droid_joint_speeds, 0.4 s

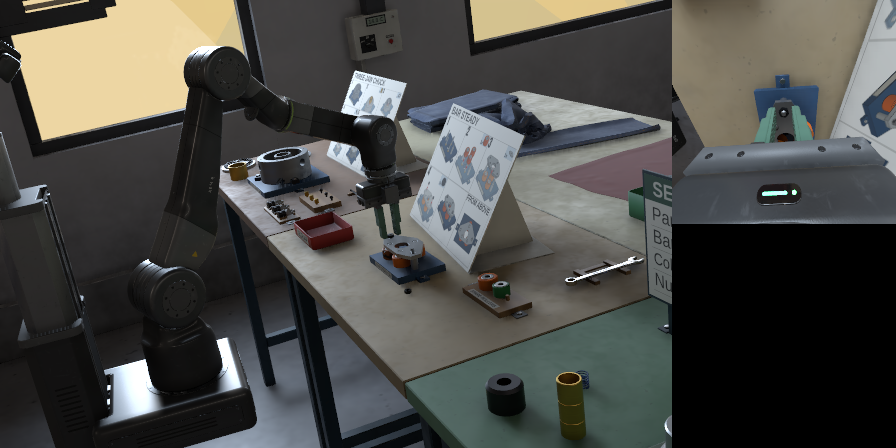R joints -23 35 80 0 65 -74, 558 140 68, 0 0 -100, 99 12 0, 22. Torso joints 411. Base. Camera 116 -1507 697, 18 93 -33, 95 -25 -17

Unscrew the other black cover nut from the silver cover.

[0.00, 0.00, 0.00, 0.00, 0.00, 2.02, 0.80, 0.000, 0.000, 0.000, 0.000]
